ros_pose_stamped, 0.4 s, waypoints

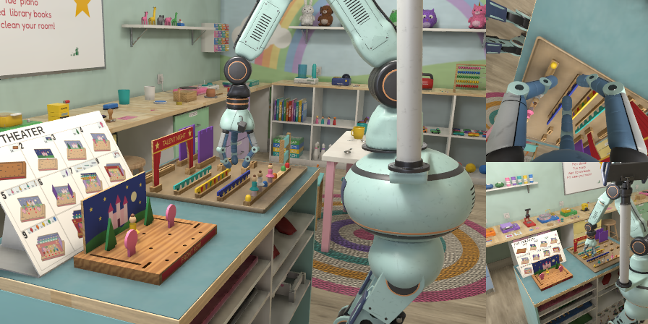R 377 114 130, 0 1 -100, 100 0 0, 36, tips 0 -26 146, 23 13 147, -23 13 147. Base. Camera -120 1361 476, 35 -90 -25, -93 -36 2
pose: {position: {x: 0.3773, y: 0.1136, z: 0.1303}, orientation: {x: -0.706, y: -0.708, z: -0.002, w: 0.001}}
gripper: {position: 0.0358}
thumb: {thumb_x: 0.0000, thumb_y: -0.0256, thumb_z: 0.1464}
index: {index_x: 0.0227, index_y: 0.0126, index_z: 0.1465}
middle: {middle_x: -0.0226, middle_y: 0.0130, middle_z: 0.1466}
base: {forward: 0.0000, left: 0.0000, turn_left: 0.000}

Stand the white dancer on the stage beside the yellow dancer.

pose: {position: {x: 0.3476, y: -0.0007, z: 0.1175}, orientation: {x: -0.706, y: -0.708, z: 0.003, w: -0.005}}
gripper: {position: 0.0362}
thumb: {thumb_x: 0.0000, thumb_y: -0.0257, thumb_z: 0.1464}
index: {index_x: 0.0227, index_y: 0.0124, index_z: 0.1466}
middle: {middle_x: -0.0228, middle_y: 0.0137, middle_z: 0.1466}
base: {forward: -0.0001, left: 0.0000, turn_left: 0.000}
